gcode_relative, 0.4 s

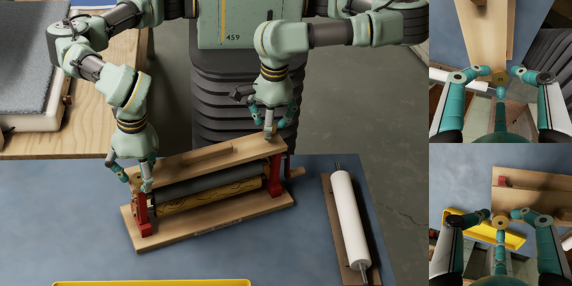R 577 -269 199, 0 0 -100, 7 100 0, 43, tips 0 -29 146, 25 15 147, -25 15 146. L 421 25 200, 1 0 -100, -66 -75 -1, 43, tips 0 29 146, 26 -14 146, -26 -15 146. Base. Camera 1487 -144 1148, -73 3 -68, 3 100 1

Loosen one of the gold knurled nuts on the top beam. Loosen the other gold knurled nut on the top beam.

T1 G91 G1 X-0.1 Y0.2 Z0.1 A-0.3 B0.1 C-47.3 S38.7
T1 M100 (thumb) 0.0 4.1 0.0
T1 M100 (index) -3.1 -2.1 0.1
T1 M100 (middle) 3.1 -2.1 0.1
T2 G91 G1 X0.3 Y-0.3 Z0.1 A0.1 B0.1 C-47.1 S38.2
T2 M100 (thumb) 0.0 -4.1 0.0
T2 M100 (index) -4.1 2.1 0.1
T2 M100 (middle) 3.7 2.0 0.0
